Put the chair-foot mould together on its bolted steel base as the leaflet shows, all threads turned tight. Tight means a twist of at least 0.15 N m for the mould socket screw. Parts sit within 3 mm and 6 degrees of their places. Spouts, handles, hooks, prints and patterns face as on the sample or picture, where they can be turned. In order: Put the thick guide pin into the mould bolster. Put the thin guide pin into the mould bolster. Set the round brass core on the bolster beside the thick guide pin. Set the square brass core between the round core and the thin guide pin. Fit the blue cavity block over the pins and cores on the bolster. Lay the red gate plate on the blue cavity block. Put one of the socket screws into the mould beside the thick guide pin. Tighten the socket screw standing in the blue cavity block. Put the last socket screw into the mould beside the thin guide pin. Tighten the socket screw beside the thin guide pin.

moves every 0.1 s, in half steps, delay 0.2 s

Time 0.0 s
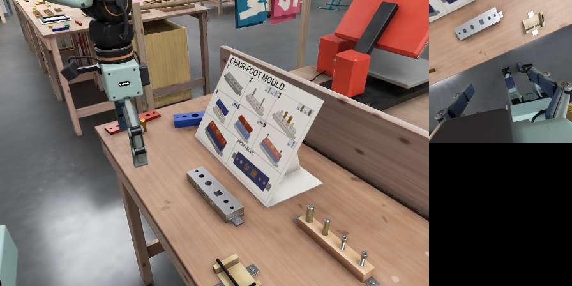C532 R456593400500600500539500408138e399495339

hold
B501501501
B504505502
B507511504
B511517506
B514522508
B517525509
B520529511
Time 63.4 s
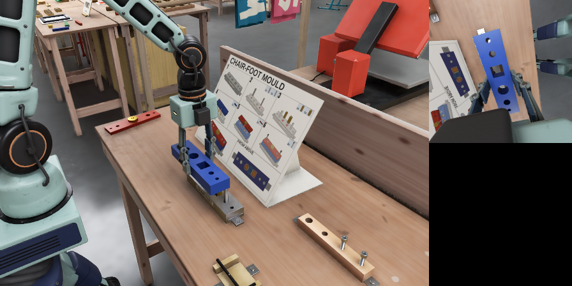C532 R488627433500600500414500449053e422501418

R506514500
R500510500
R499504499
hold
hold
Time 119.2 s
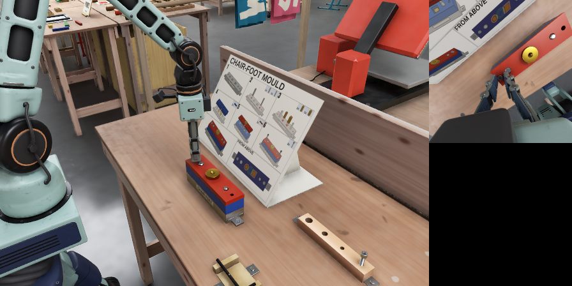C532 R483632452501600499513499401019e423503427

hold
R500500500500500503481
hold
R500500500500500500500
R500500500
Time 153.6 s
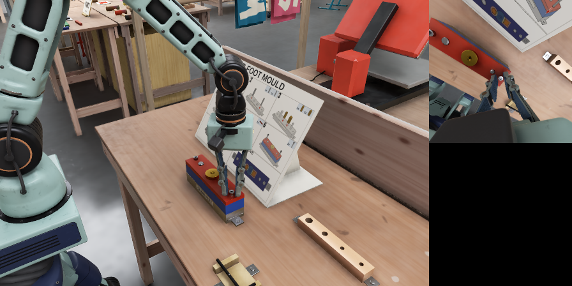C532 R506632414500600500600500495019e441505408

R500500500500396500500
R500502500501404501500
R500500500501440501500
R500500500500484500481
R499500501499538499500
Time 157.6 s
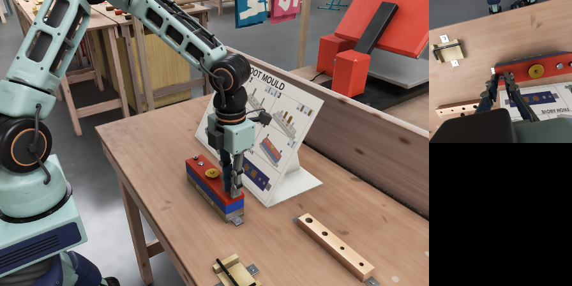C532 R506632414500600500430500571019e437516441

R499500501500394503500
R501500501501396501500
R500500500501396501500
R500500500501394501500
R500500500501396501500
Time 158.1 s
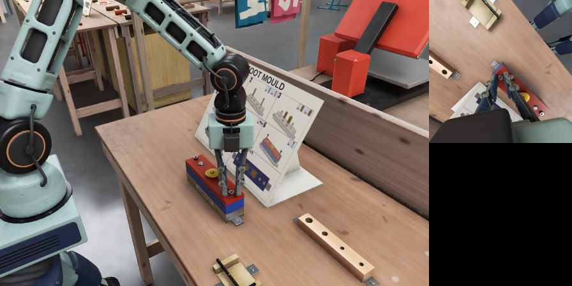C532 R506632414500600500402499481019e438510430

R500500500500396503500e504490473
R500500500500396503500
R500500503501396501500
R500500500501398501500
R500500500501396501500
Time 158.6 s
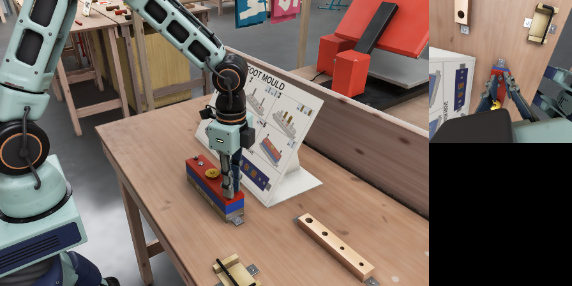C532 R506632414499600499463499407019e439507421

R500502500501396501500
R500502500500394500500
R499500501500396500500e501496482
R499500501501394501500
R500500500500396503500
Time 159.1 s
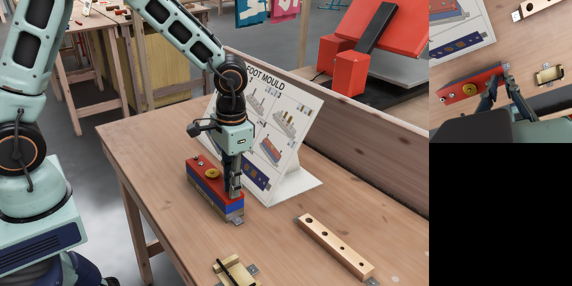C532 R506632414500600500558500419019e440506413

R501500499500398500500
R500500500501396501500
R499500501501396501500
R501500501501396501500
R500500500500396500500
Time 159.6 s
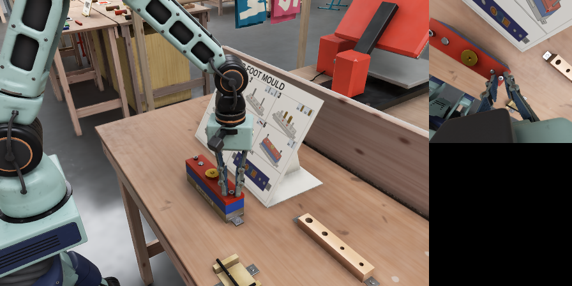C532 R506632414499600500600501504019e441505407

R500500500500396500500
R499500501501402501500e503500489
R500500500501438501500
R500502500500482500481
R500502500499540499500
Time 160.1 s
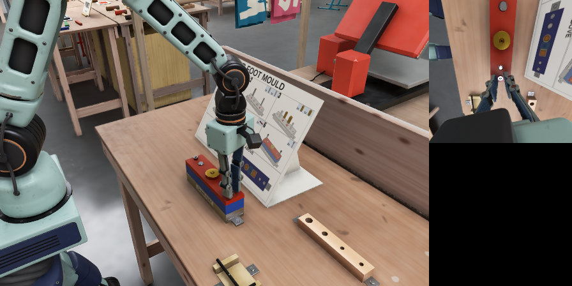C532 R506632414499600500556501583019e442505403

R500500500499586499500
R501500501500604500500
R500500500500606500500
R500500500499606499500
R500500500499606499500
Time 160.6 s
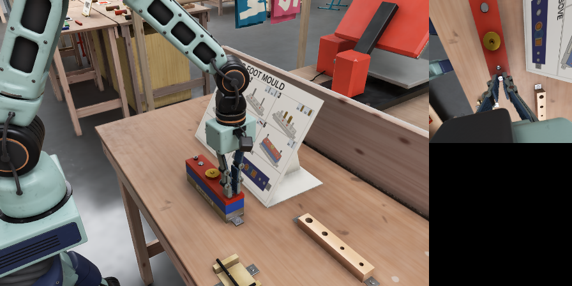C532 R506632414499600500593501538011e441505407

R500498500499606499500
R500498500497608497500
R499498499497608497500
R499498499497608497500
R499498499497606497500
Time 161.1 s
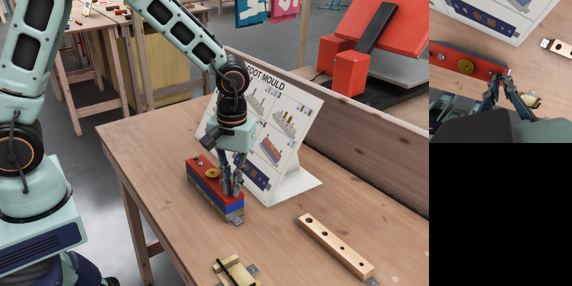C532 R506632414499600500581501441011e441506412

R499498499497604497500
R497498500497604500500e494508536
R497498500497608500500
R497498500497608500500
R499498499497608500500
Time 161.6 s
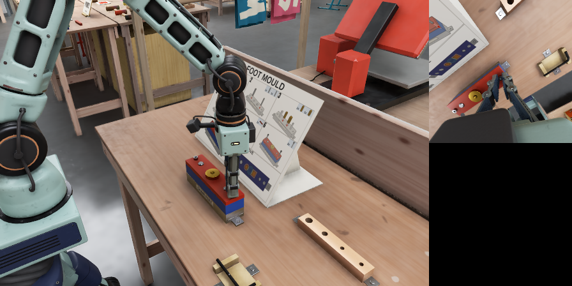C532 R506632414500600501494501400011e439507420

R499498499497606500500
R499498499497606500500
R499498499499606499500
R499498499499604499500
R500498500497594500500e494518544
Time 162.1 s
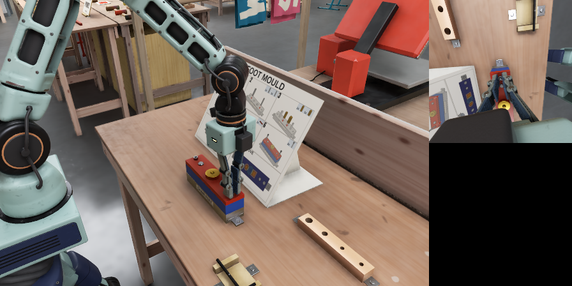C532 R506632414500600500411500454011e438510428

R500498500499582499500
R500496500497568497500
R500496500497554497500
R500496500499530499500
hold
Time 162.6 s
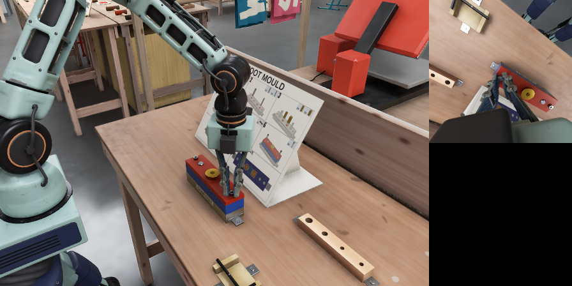C532 R506633414499600500405499530011e438514437

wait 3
R500494500
hold
R500492500
hold
hold
R500492500499516499500
R500492500499532499500
R500492500499540499500
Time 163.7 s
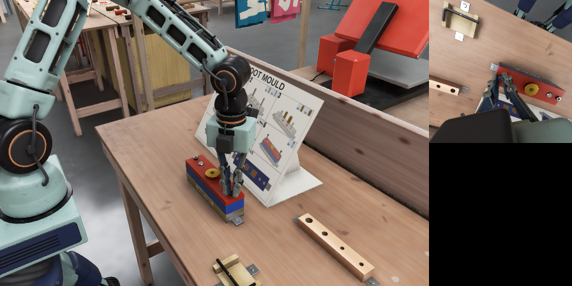C532 R506633414499600500408499538011e438515437

R500492500497538497500
R500500500500492500500
hold
R499500499500490500500
hold
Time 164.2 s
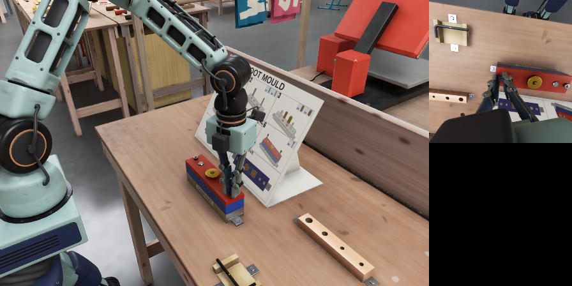C532 R506633414499600501415499553011e438516439

hold
R499500499500506500500
R499498499500512500500
R499498499500512500500
hold
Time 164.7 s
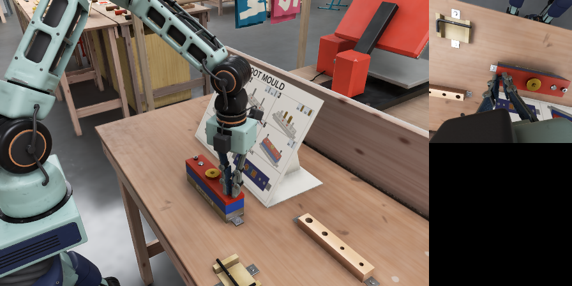C532 R506633414499600501416499555011e438516439

hold
R499498499500504500510
hold
hold
hold
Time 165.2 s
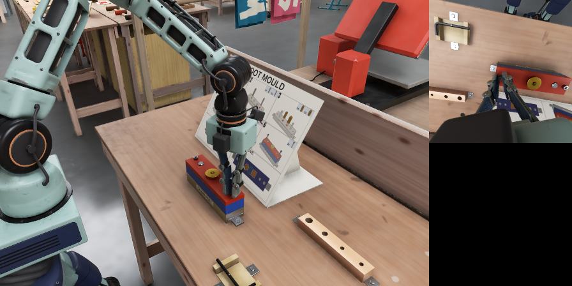C532 R506632414499600501418499557020e438516439

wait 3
R500502503
R500504503
R500506503
hold
hold
R500486503
R499462501500500500540
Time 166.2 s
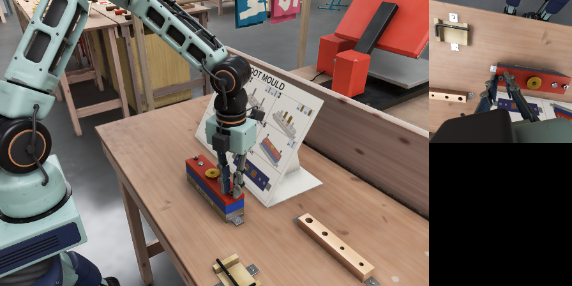C532 R506632414499600501418499558021e438516439

R500434500
R500424500
R501436501
R500458500
R501480499
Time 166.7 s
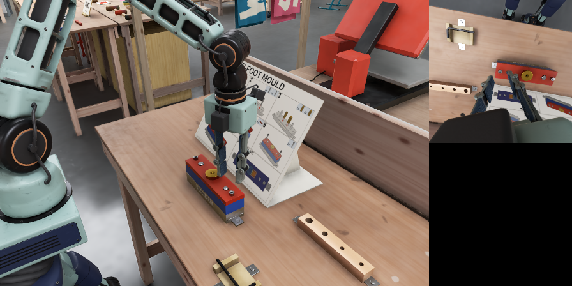C532 R506617414499600501418499557052e430510436

hold
hold
hold
R500500500
hold
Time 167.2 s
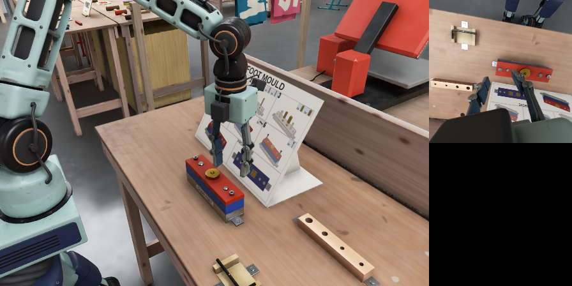C532 R506614414499600501418498558061e430509435

hold
hold
hold
hold
hold
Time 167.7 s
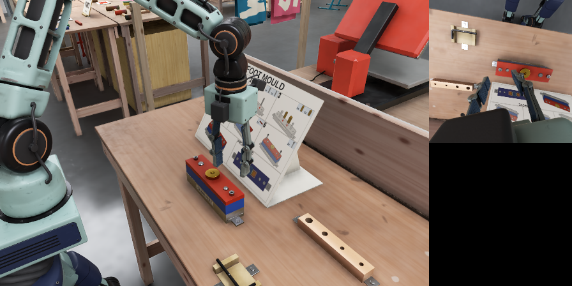C532 R506614414499600501418498558061e430510435

hold
hold
hold
hold
hold
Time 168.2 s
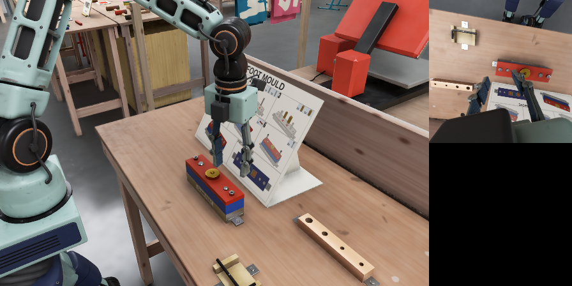C532 R506614414499600501418498558061e430510435

done
